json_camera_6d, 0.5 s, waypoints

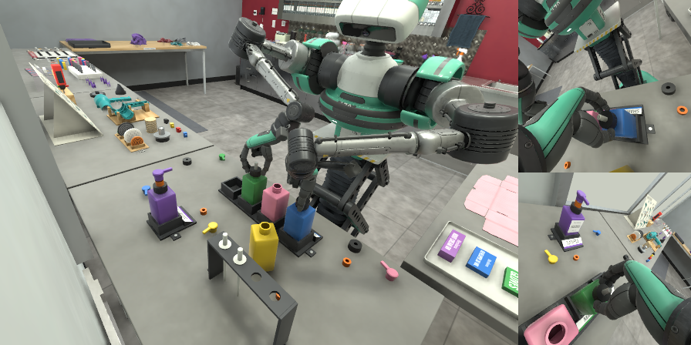R -10 -10 780, -8 84 53, -94 -24 25, 33, tips 16 22 125, 24 70 125, 5 70 126, -10 43 56, -22 42 51. L 114 74 667, -7 84 53, -34 48 -81, 34, tips 14 -22 124, 24 -71 125, 7 -71 125, -10 -43 56, -22 -42 51. Base. Camera 561, 8 -84 -53
{"right": {"position": [-0.010, -0.010, 0.780], "rotation": [-0.341, 0.477, -0.810, -0.937, -0.243, 0.251], "gripper": 0.033, "thumb": [0.016, 0.022, 0.125], "index": [0.024, 0.070, 0.125], "middle": [0.005, 0.070, 0.126], "ring": [-0.010, 0.043, 0.056], "little": [-0.022, 0.042, 0.051]}, "left": {"position": [0.114, 0.074, 0.667], "rotation": [0.939, 0.239, -0.248, -0.337, 0.483, -0.808], "gripper": 0.034, "thumb": [0.014, -0.022, 0.124], "index": [0.024, -0.071, 0.125], "middle": [0.007, -0.071, 0.125], "ring": [-0.010, -0.043, 0.056], "little": [-0.022, -0.042, 0.051]}, "base": [0.000, 0.000, 0.000]}

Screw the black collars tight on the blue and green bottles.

{"right": {"position": [-0.008, -0.011, 0.781], "rotation": [0.688, 0.426, -0.587, -0.722, 0.320, -0.614], "gripper": 0.044, "thumb": [0.015, 0.018, 0.125], "index": [0.024, 0.076, 0.125], "middle": [0.006, 0.076, 0.126], "ring": [-0.010, 0.041, 0.061], "little": [-0.021, 0.039, 0.058]}, "left": {"position": [0.116, 0.076, 0.668], "rotation": [0.725, -0.322, 0.608, 0.684, 0.439, -0.582], "gripper": 0.043, "thumb": [0.015, -0.017, 0.124], "index": [0.024, -0.075, 0.125], "middle": [0.007, -0.077, 0.125], "ring": [-0.010, -0.040, 0.065], "little": [-0.021, -0.040, 0.058]}, "base": [0.000, 0.000, 0.000]}
